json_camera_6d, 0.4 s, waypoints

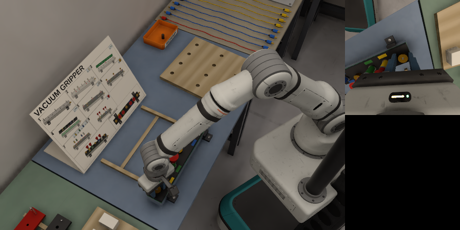R -49 245 1180, 0 59 81, -74 55 -39, 33. Base. Camera 1177, 0 -59 -81
{"arm": {"position": [-0.049, 0.245, 1.180], "rotation": [0.673, 0.599, -0.433, -0.739, 0.545, -0.395], "gripper": 0.033}, "base": [0.000, 0.000, 0.000]}

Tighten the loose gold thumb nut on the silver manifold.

{"arm": {"position": [-0.049, 0.245, 1.180], "rotation": [0.962, 0.220, -0.160, -0.272, 0.780, -0.563], "gripper": 0.033}, "base": [0.000, 0.000, 0.000]}
